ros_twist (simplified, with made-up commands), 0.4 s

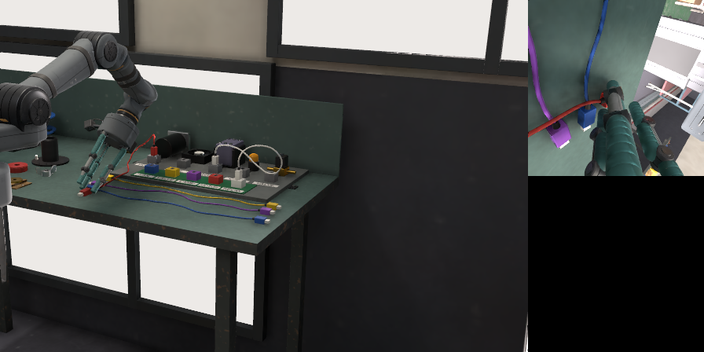R 461 -20 30, -69 12 -71, -49 -80 35, 34. Base. Camera -859 -1100 555, 88 38 -29, 41 -91 3

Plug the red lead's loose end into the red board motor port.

twist: {linear: {x: -0.005, y: 0.001, z: -0.012}, angular: {x: 0.00, y: 0.00, z: 0.00}}
gripper: {position: 0.034}
cmd_vel: {linear: {x: 0.000, y: 0.000}, angular: {z: 0.000}}
